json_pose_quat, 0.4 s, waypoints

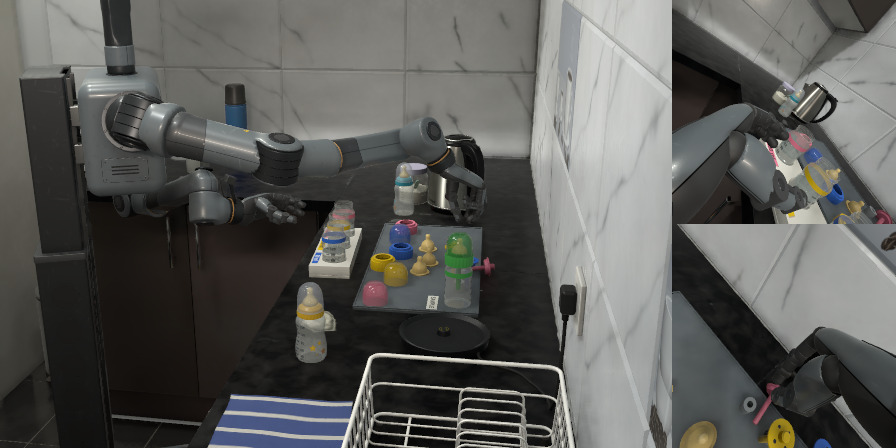R 786 -215 137, 1 1 -100, 100 -9 1, 5, tips 17 35 124, 24 55 125, 6 57 125, -13 40 67. L 428 -19 109, 89 -37 -26, -38 -93 0, 68, tips 16 -4 124, 27 -88 125, 6 -89 125, -13 -40 67. Base. Camera 124 -1929 727, 20 93 -32, 98 -21 -1
{"right": {"position": [0.786, -0.215, 0.137], "rotation": [0.001, 0.737, 0.676, 0.005], "gripper": 0.005, "thumb": [0.017, 0.035, 0.124], "index": [0.024, 0.055, 0.125], "middle": [0.006, 0.057, 0.125], "ring": [-0.013, 0.040, 0.067]}, "left": {"position": [0.428, -0.019, 0.109], "rotation": [0.117, 0.778, -0.153, 0.598], "gripper": 0.068, "thumb": [0.016, -0.004, 0.124], "index": [0.027, -0.088, 0.125], "middle": [0.006, -0.089, 0.125], "ring": [-0.013, -0.040, 0.067]}, "base": [0.000, 0.000, 0.000]}

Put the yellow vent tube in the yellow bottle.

{"right": {"position": [0.780, -0.223, 0.141], "rotation": [0.000, 0.737, 0.676, 0.009], "gripper": 0.017, "thumb": [0.017, 0.028, 0.123], "index": [0.025, 0.065, 0.125], "middle": [0.006, 0.066, 0.125], "ring": [-0.014, 0.040, 0.067]}, "left": {"thumb": [0.017, -0.005, 0.123], "index": [0.028, -0.089, 0.125], "ring": [-0.013, -0.040, 0.065]}}
